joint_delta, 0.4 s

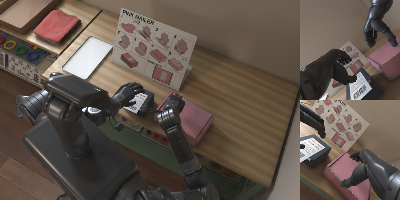R joints 38 19 -56 116 14 -78 44, 443 24 877, 15 14 -98, 90 39 19, 86, tips 15 -3 124, 21 97 125, 4 97 126, -12 97 122, -28 97 106. L joints -2 46 -43 137 -44 -58 71, 390 167 888, 68 -2 -73, -73 8 -68, 51, tips 15 -14 125, 21 -80 125, 4 -81 125, -12 -81 122, -27 -83 109. Torso joints 296. Base. Camera -82 -318 1924, 40 35 -84, 67 -74 1

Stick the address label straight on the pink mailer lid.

R500500500500500500500501t500500500i500500500m500500500r500501500l500501500 L340404447467136408631501t500500500i500500500m500500500r500500500 B500500500
